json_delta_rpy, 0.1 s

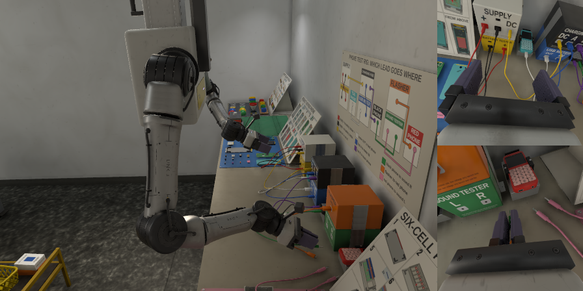R 417 -231 51, 89 -14 -44, -16 -99 0, 7. L 325 277 167, 90 -1 -43, -1 -100 0, 94. Base. Camera 219 -995 681, -8 93 -37, 100 6 -6

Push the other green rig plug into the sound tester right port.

{"right": {"position": {"x": 5.8, "y": 5.5, "z": 1.7}, "rotation": {"roll": -0.1, "pitch": 0.0, "yaw": 3.0}, "grip": 0.01}}
